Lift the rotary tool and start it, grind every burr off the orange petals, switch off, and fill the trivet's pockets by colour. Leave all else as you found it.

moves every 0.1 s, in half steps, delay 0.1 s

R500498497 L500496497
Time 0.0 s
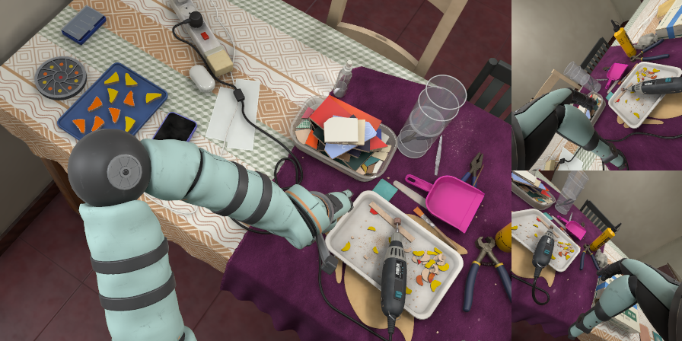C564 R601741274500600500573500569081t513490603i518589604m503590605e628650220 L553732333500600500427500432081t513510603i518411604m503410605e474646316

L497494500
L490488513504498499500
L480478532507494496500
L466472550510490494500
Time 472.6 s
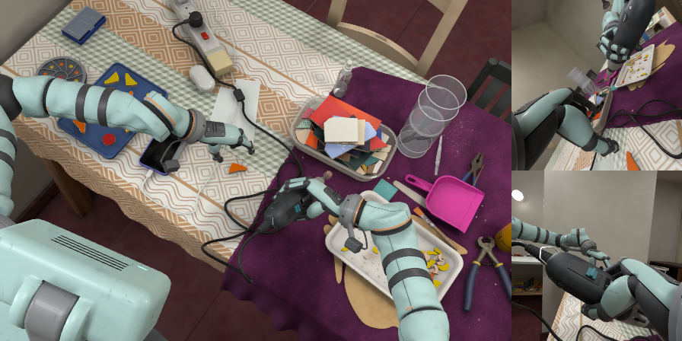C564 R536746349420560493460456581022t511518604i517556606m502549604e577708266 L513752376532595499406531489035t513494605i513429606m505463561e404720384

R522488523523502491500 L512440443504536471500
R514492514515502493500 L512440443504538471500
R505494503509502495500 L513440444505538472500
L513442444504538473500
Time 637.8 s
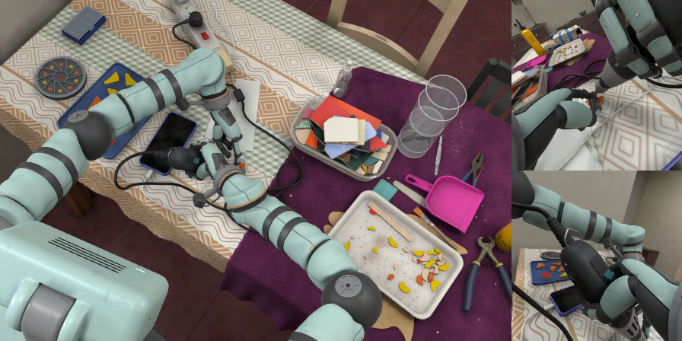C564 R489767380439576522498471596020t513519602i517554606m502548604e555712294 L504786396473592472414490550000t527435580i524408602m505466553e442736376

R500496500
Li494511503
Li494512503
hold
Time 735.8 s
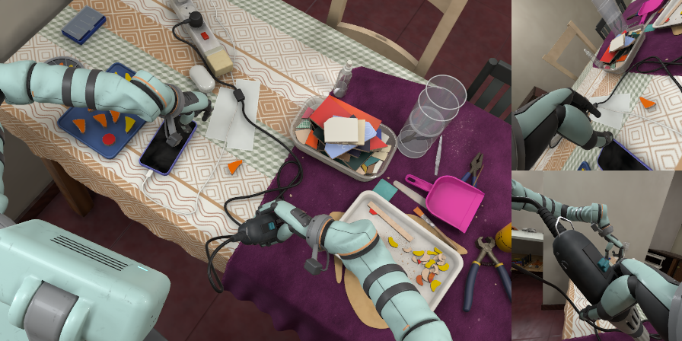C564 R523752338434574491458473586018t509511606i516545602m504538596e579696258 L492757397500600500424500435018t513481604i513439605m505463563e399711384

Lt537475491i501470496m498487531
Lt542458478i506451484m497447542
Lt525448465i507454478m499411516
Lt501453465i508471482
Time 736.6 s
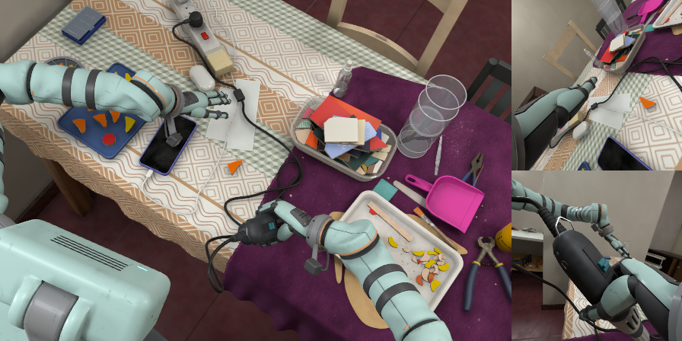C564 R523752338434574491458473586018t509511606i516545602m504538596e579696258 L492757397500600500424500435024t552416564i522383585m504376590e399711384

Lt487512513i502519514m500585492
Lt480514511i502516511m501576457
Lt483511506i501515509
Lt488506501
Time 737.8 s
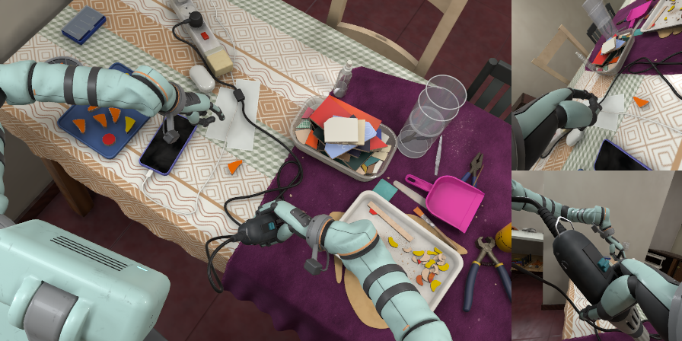C564 R523752337434574491458473586018t509511606i516545602m504538596e579696258 L493760397498600494416495445000t528434579i525407602m505466554e399713384

L513538500481550503500
L513538500481552503500
L516536500481552503500
L517536499481552503500
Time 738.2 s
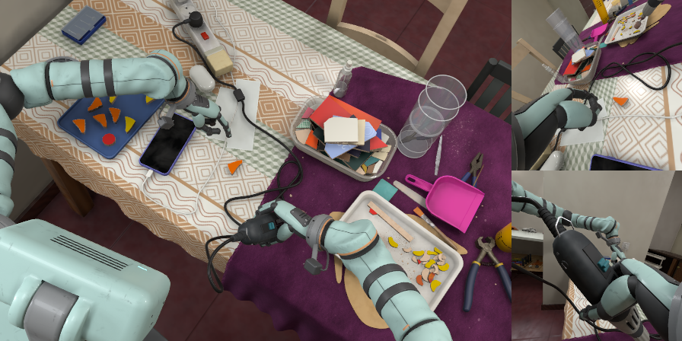C564 R523752338434574491458473586018t509511606i516545602m504538596e579696258 L496770398489597480402487487000t528435579i525407602m505466554e409722384

L514538498481552503500
L514536498483550504500
L513532497484544503500
L509522498488532502500
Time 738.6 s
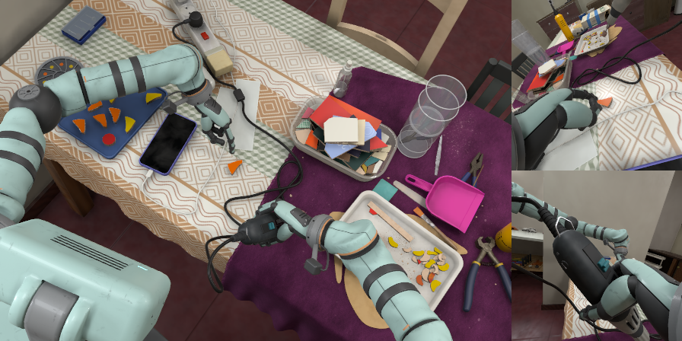C564 R523752338434574491458473586018t509511606i516545602m504538596e579696258 L500779398478593472405485527000t528435579i525407602m505466554e426729382

L504512499494520502500
R497494497 L500502497498510501500
hold
L497496497
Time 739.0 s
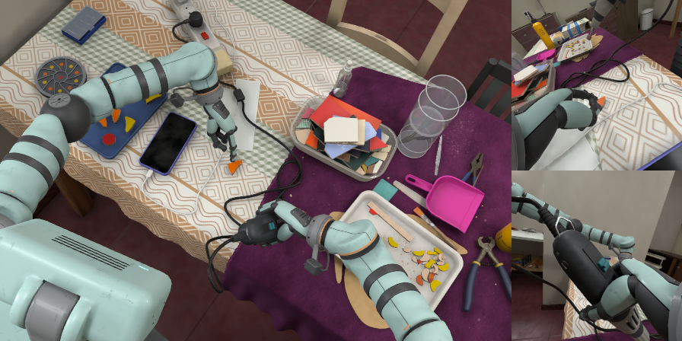C564 R523752337434574491458473586018t509511606i516545602m504538596e579696258 L501781397473592471410486540000t528435579i525407602m505466554e432730381

L497498497500500500500
hold
hold
hold
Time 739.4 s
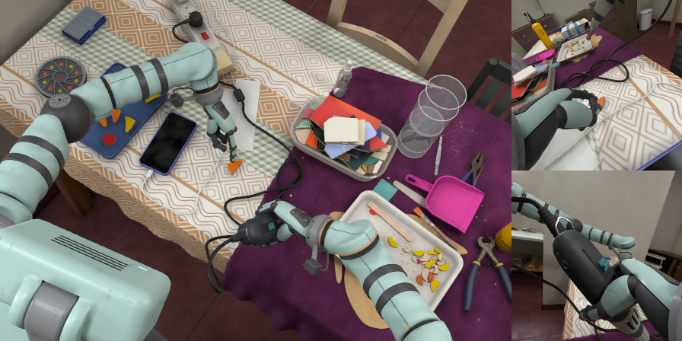C564 R523752337434574491458473586018t509511606i516545602m504538596e579696258 L501782397473592471410486541000t528435579i525407602m505466554e433730381

hold
hold
hold
hold
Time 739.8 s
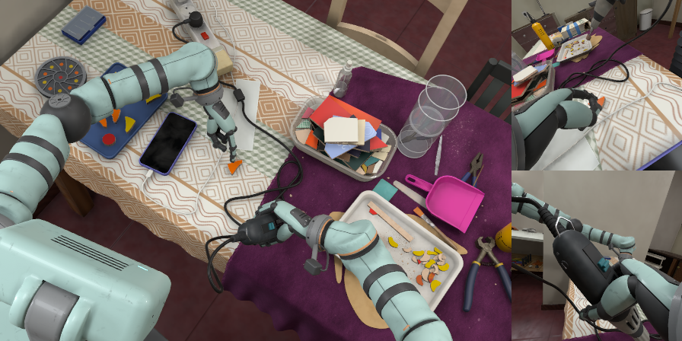C564 R523752337434574491458473586018t509511606i516545602m504538596e579696258 L501782397473592471410486541000t528435579i525407602m505466554e433730381

hold
hold
hold
R494496502 L499504498
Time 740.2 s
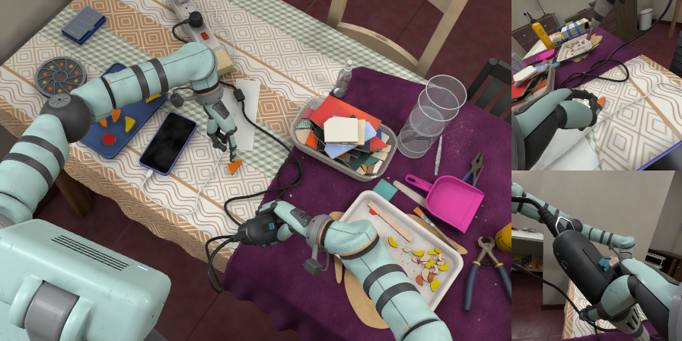C564 R523752337434574491458473586018t509511606i516545602m504538596e579696258 L501782397473592471410486540000t528435579i525407602m505466554e432730381

R489498509 L499512498500498500500
R483500520501502502500 L497516497
R476502528503504503500 L497516497
R472504532503504503500 L499514498
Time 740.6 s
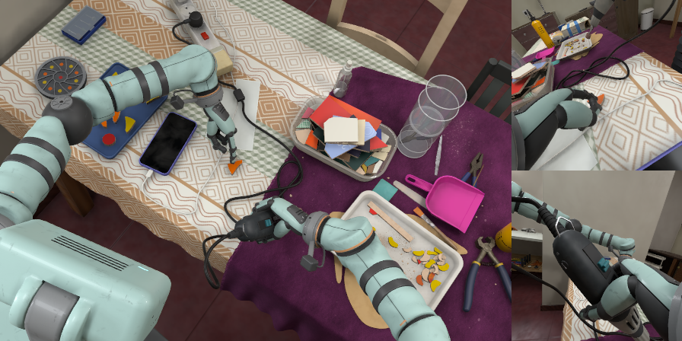C564 R521752340433574491458472586018t509511606i516545602m504538596e578697261 L501784398473592470409486540000t528435579i525407602m505466554e433731380

R470504533503504500500 L497510497
R472504535503504500500 L496512495i498501500
R472504535503506503500 L497512497503500503500i497503501
R473504536 Li496505502
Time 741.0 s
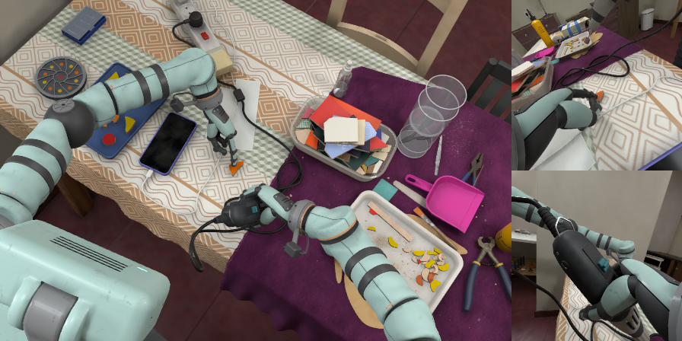C564 R515754348432573494461470587018t509511606i516545602m504538596e576701268 L501787397474592470409488540000t528435579i527404600m505466554e434732380

R473504536503504500500 L497510497i496506502
R473504536504506502500
R472504535 L495508497i495509504
R472504535503504503500 Li494510504
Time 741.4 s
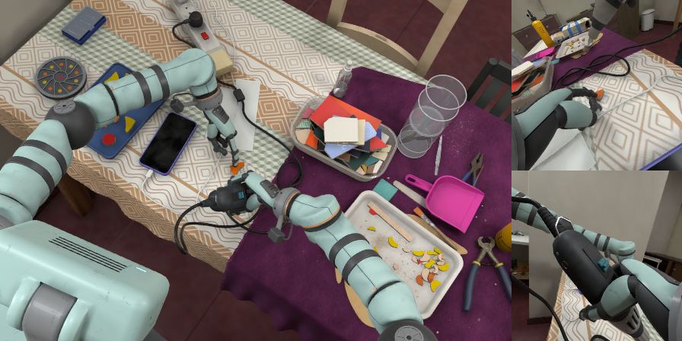C564 R509756356430572498465468588018t509511606i516545602m504538596e572706275 L501787398475592470409488540000t528435579i529402599m505466554e434733379

R473504533503506503500 Li493510505
R476504531 Li492511505
R478502527503504500500 Li492512505
R481504518 Li492512505
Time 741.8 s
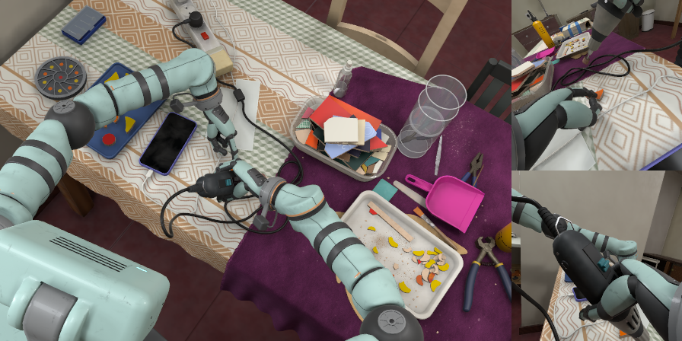C564 R503758364429570501468466588018t509511606i516545602m504538596e568710281 L501787398475592469409489540000t528435579i529402599m505466554e434733380

R486504512 Li491511504
R491504508 Li491512504
R491504505
R493504504 Li490515505
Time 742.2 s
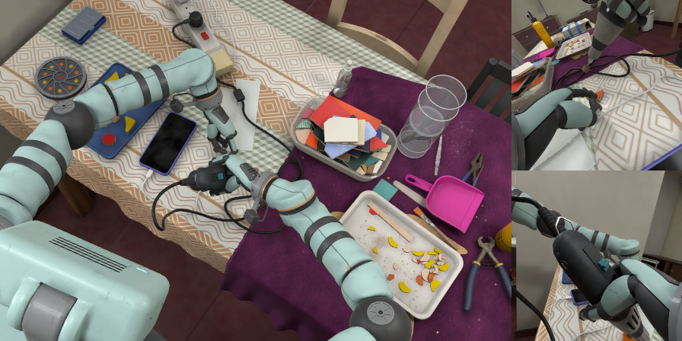C564 R500760367428570502469465588018t509511606i516545602m504538596e565712284 L501787397475592469409489540000t528435579i527403600m505466554e434733380

R493504504 Li490516505
R491504505
R491504505 Li490517505
R492506506 Li490517505
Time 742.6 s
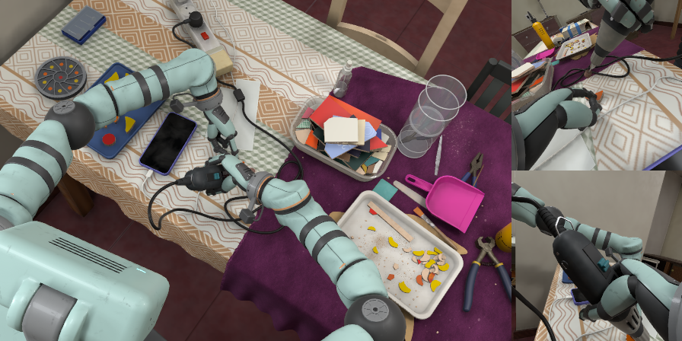C564 R498762368428570502469465588018t509511606i516545602m504538596e564714286 L501787397476592469409489540000t528435579i526404600m505466554e434733379

R492506506 Li490518505
R491504505 Li490516505
R491504505 Li490517505
R494504505 Li490517505
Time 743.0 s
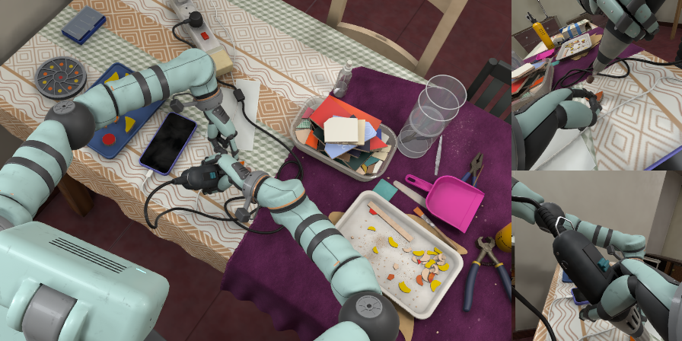C564 R496764370428570502469465588018t509511606i516545602m504538596e562716287 L501787397476592469409489540000t528435579i525404600m505466554e434733379

R494504505 Li490518505
R494502502 Li490519505
R496500501 Li490520505
Li491520505
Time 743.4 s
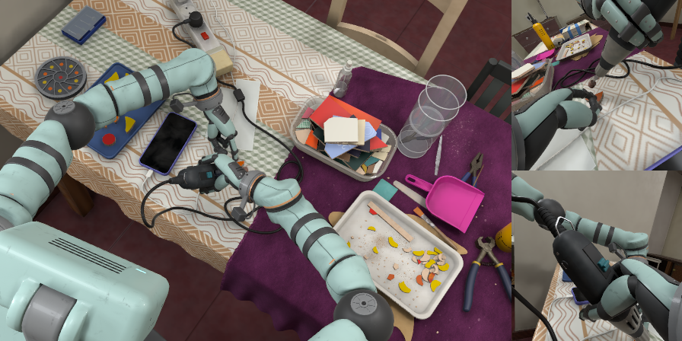C564 R494766371428570502469465588018t509511606i516545602m504538596e561718289 L501786397476592469409490540000t528435579i524406601m505466554e434733380

R501496502
hold
hold
Li494515503
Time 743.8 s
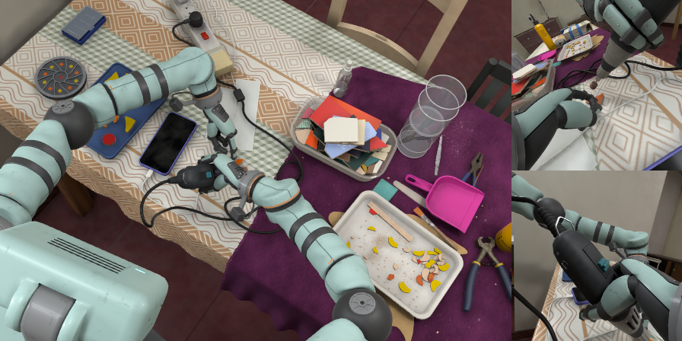C564 R494766371429570503469465588018t509511606i516545602m504538596e560718289 L501786398477592469409490540000t528435579i522410603m505466554e434733380

hold
Li495514503
R503496500 L493518498505500509500
hold
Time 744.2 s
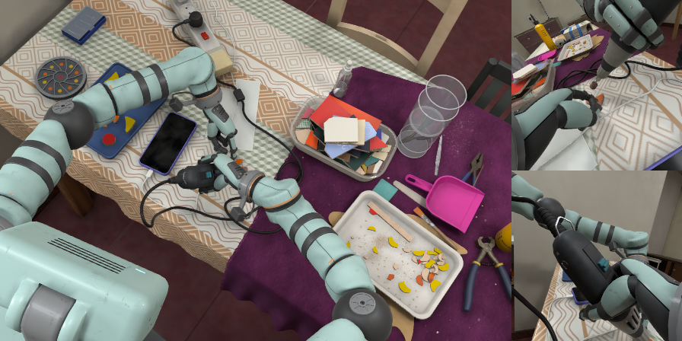C564 R494766371429570503469465588018t509511606i516545602m504538596e560718289 L501786398477592469409490540000t528435579i522411603m505466554e434733380

hold
Li495512502
hold
Li495511502
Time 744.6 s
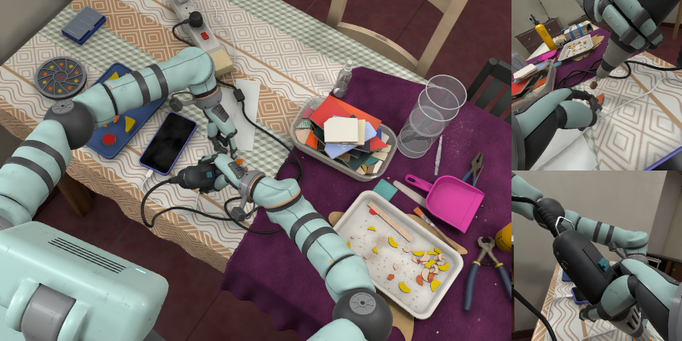C564 R494767371429570503469465588018t509511606i516545602m504538596e560718289 L502786398477592469409491539000t528435579i523411603m505466554e434733380

R501496502 Li495510502
R500500506 Li495509502
R499504511 Li496508502
R496508517500502497500
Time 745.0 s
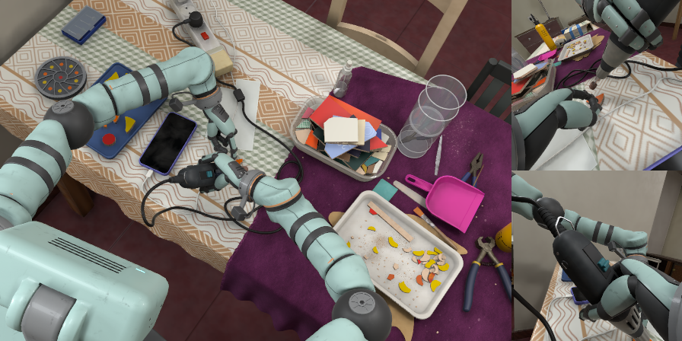C564 R494767372428570502469465588018t509511606i516545602m504538596e559718290 L501786398477592469409490539000t528435579i523411603m505466554e434733380

R496510520 Li496507502
R497506515
R496502508 Li495506502
R497498503 Li495506502
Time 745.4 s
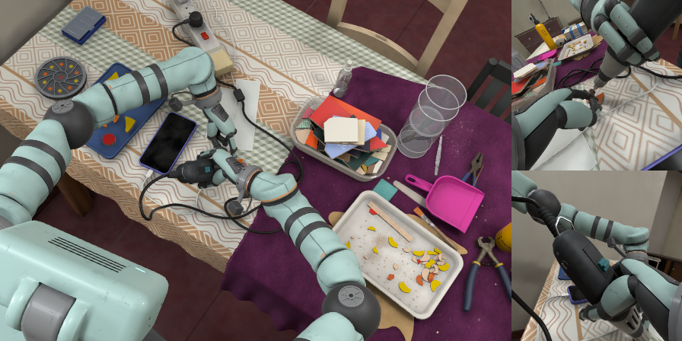C564 R493770375429571503469465588018t509511606i516545602m504538596e557720292 L501786398477592469409490539000t528435579i524410603m505466554e434733380

R497498500
R497498500 Li495506502
hold
Li495506502
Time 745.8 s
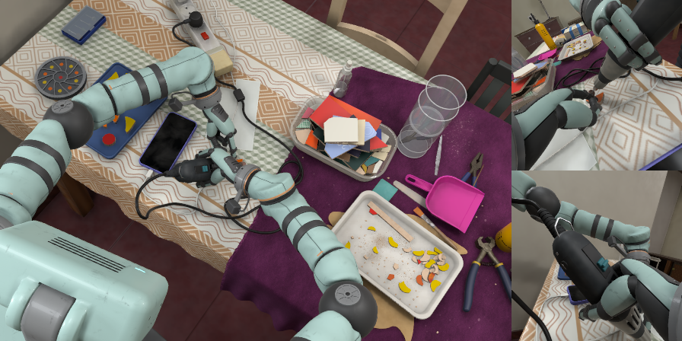C564 R492770376429571503469465589018t509511606i516545602m504538596e556720293 L501786398477592469409490539000t528435579i524409602m505466554e434733380

hold
Li495506501
hold
hold
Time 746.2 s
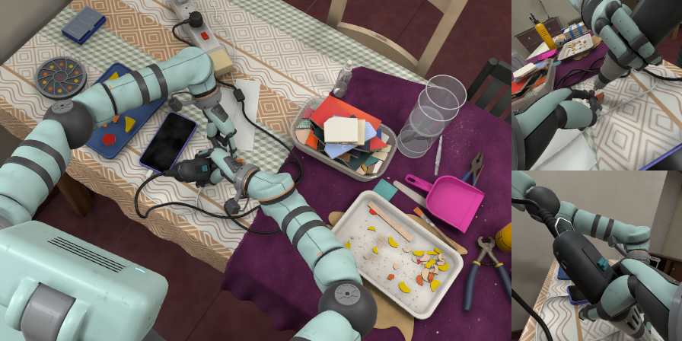C564 R492770376429571503469465589018t509512606i516545602m504538596e556720293 L501786398477592469409490539000t528435579i524408602m505466554e434733380

Li495507502
R502496499502498499500 Li495508502
R502496496
R502496496500496500500 Li495508503
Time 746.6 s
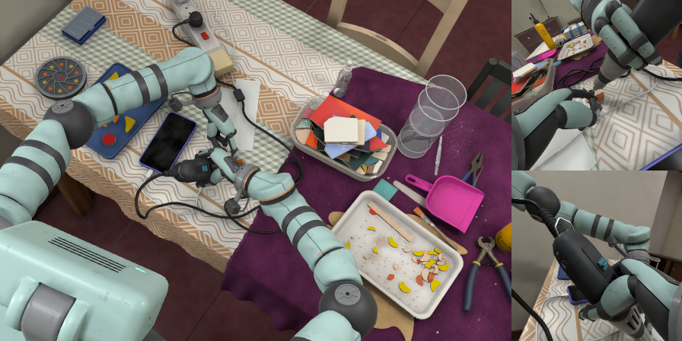C564 R492770376430571503469465588018t509512606i516545602m504538596e556720293 L501786398477592469409490539000t528435579i524408601m505466554e434733380

hold
hold
Li495507503
Li495506502
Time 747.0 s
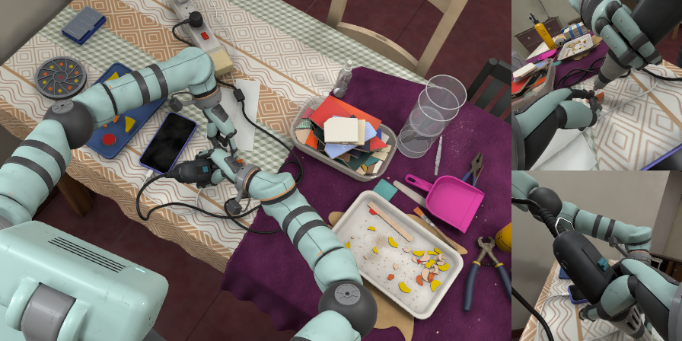C564 R493770376430571502468465588018t509512606i516545602m504538596e556720293 L501786398477592469409490539000t528435579i524408602m505466554e434733380

Li495506502
hold
hold
hold
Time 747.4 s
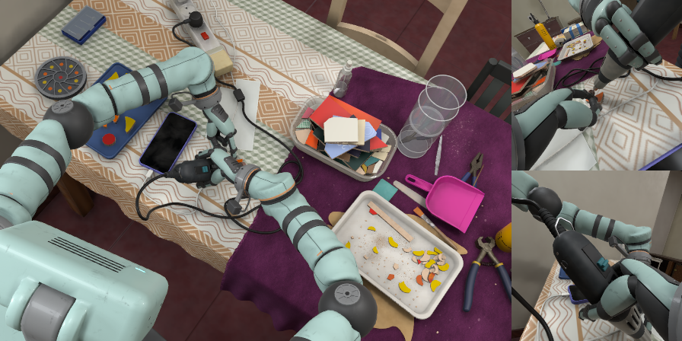C564 R492770376430571502468465588018t509512606i516545602m504538596e556720293 L501786398477592469409490539000t528435579i524408602m505466554e434733380

Li495506502
hold
hold
hold
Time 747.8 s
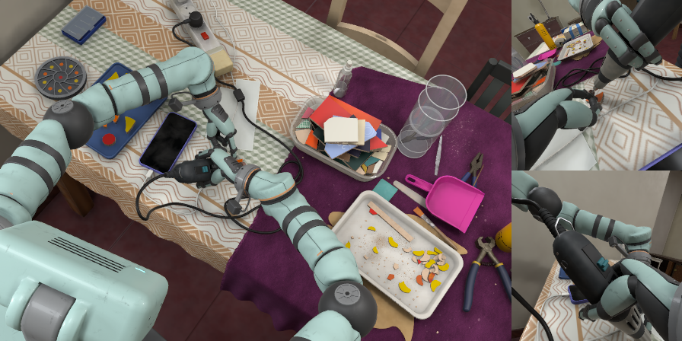C564 R493770376430571502468465588018t509512606i516545602m504538596e556720293 L501786398477592469409490539000t528435579i524408602m505466554e434733380

hold
R503496500
Li495506502
hold
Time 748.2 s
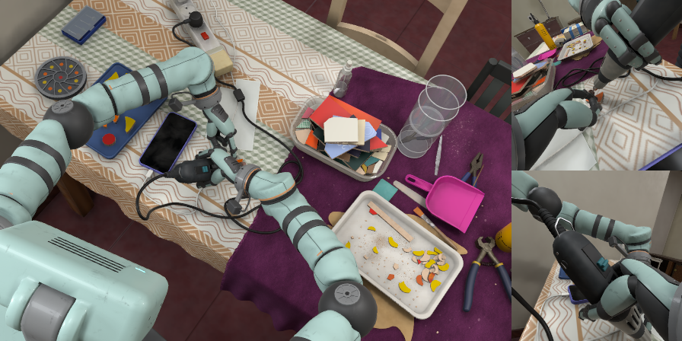C564 R493770376430571502468465588018t509512606i516545602m504538596e556720293 L501786398477592469409490539000t528435579i524408602m505466554e434733380

hold
hold
hold
hold
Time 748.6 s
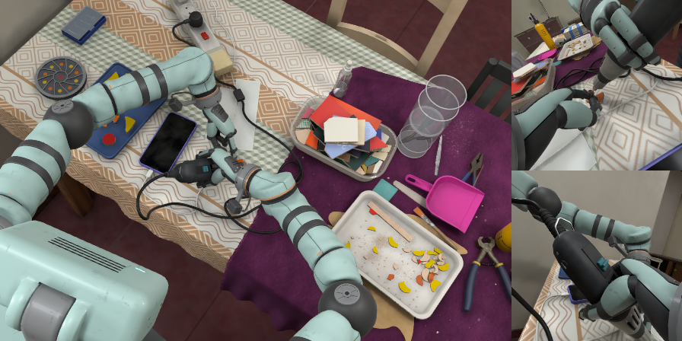C564 R493770376430571502468465588018t509512606i516545602m504538596e556720293 L501786398477592469409490539000t528435579i524408602m505466554e434733380

hold
hold
hold
hold
